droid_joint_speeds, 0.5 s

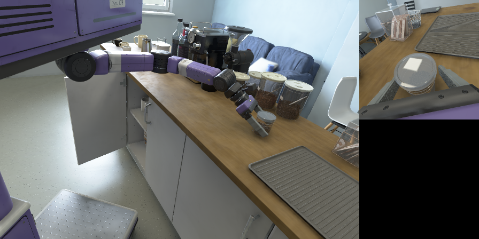R joints 35 86 87 82 -70 -37 -19, 424 -779 895, -22 -80 -55, -96 27 0, 100. Torso joints 234. Camera -426 -562 1356, 84 15 -51, 24 -96 12

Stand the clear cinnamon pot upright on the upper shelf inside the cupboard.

[0.00, 0.00, 0.00, 0.00, -0.01, 0.00, 0.00, 0.43, 0.000]
